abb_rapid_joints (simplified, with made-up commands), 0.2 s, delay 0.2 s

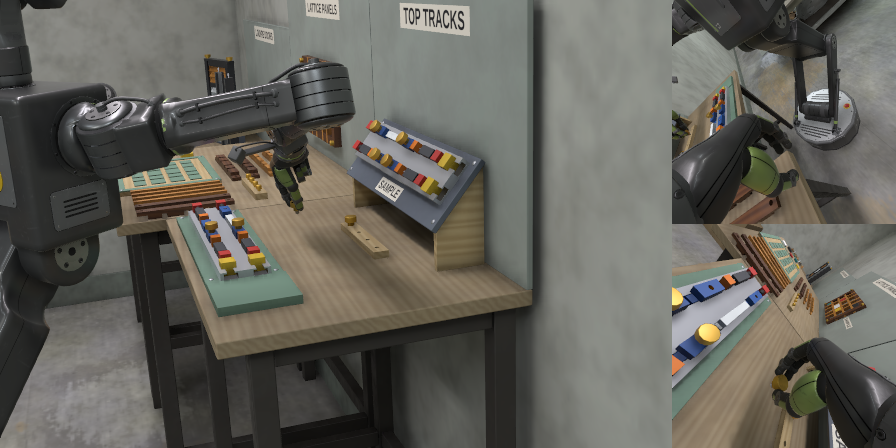R joints 111 61 -122 120 67 -31 12, 482 -184 82, 29 -6 -95, 56 82 11, 18, tips 13 31 124, 24 63 125, 6 64 125, -10 42 56, -22 42 51. L joints 87 62 -91 86 124 -97 -106, 403 321 66, 0 0 -100, 66 75 0, 30, tips 15 -24 124, 24 -69 125, 6 -70 125, -10 -40 66, -21 -39 60. Torso joints 384. Base. Camera -781 -1276 516, 75 59 -28, 60 -80 -6
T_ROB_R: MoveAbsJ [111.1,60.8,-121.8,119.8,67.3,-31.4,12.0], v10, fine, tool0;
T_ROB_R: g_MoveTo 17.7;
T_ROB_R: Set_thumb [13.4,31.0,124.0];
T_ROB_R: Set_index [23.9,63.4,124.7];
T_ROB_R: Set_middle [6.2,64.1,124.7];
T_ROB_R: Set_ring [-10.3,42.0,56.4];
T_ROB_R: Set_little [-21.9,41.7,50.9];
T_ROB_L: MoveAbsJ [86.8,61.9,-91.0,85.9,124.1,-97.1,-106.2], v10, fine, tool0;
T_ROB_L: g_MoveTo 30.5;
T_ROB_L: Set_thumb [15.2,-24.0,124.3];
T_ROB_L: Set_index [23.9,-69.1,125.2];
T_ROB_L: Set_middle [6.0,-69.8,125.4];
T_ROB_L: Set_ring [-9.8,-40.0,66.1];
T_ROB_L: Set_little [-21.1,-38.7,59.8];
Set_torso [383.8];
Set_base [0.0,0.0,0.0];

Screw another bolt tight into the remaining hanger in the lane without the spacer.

T_ROB_R: MoveAbsJ [105.0,51.7,-114.0,131.3,47.5,-44.2,40.2], v300, fine, tool0;
T_ROB_R: g_MoveTo 1.1;
T_ROB_R: Set_thumb [17.7,63.2,110.7];
T_ROB_R: Set_index [20.9,46.4,118.7];
T_ROB_R: Set_middle [5.2,48.1,117.7];
T_ROB_R: Set_ring [-10.2,43.3,56.3];
T_ROB_R: Set_little [-21.1,41.7,50.7];
T_ROB_L: Set_thumb [15.3,-23.9,124.3];
T_ROB_L: Set_index [23.9,-68.9,125.2];
T_ROB_L: Set_middle [5.9,-69.8,125.4];
T_ROB_L: Set_ring [-9.8,-40.0,66.0];
T_ROB_L: Set_little [-20.9,-38.7,59.8];
